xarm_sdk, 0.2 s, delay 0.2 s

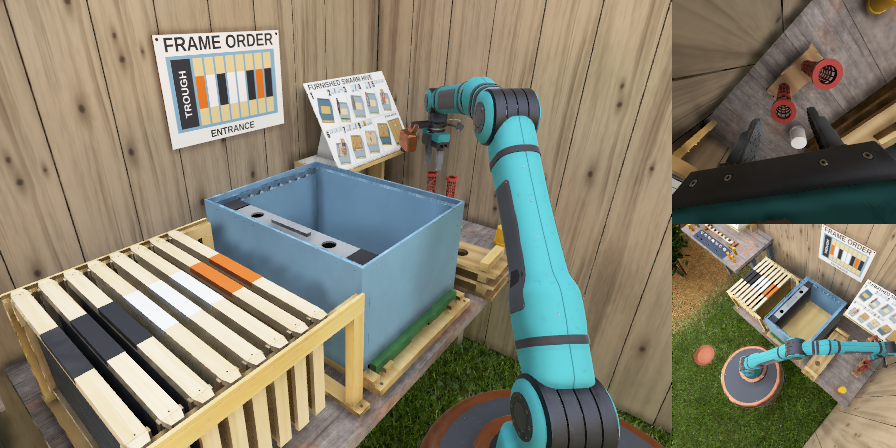R 624 -785 230, 0 0 -100, -79 61 0, 63. Base. Camera 95 644 716, 50 -75 -44, -83 -55 -1
arm.set_servo_cartesian([624.3, -785.3, 230.2, -179.8, -0.1, -127.8])
arm.set_gripper_position(483)
base.move(0.0, 0.0, 0.0)

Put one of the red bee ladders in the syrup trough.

arm.set_servo_cartesian([625.7, -785.7, 201.0, -179.7, -0.1, -127.7])
base.move(-0.1, 0.2, 0.0)
